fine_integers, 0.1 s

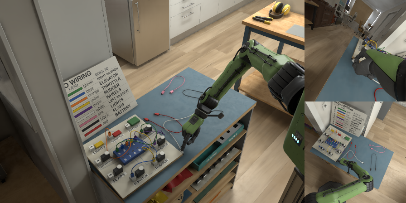R 273 -432 893, 15 10 -98, 90 39 17, 0, tips 32 78 95, 29 110 122, 5 40 64, -10 38 59. Base. Camera 638 396 1941, -17 -73 -66, -96 26 -4
27327,-43222,89305,16780,25617,2467,0,3242,7826,9462,2892,11008,12154,545,3996,6411,-995,3780,5859,0,0,0

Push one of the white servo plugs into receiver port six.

27194,-43106,88883,16930,25399,2205,0,3235,7833,9465,2888,11072,12128,543,3997,6401,-990,3704,5858,2,0,2
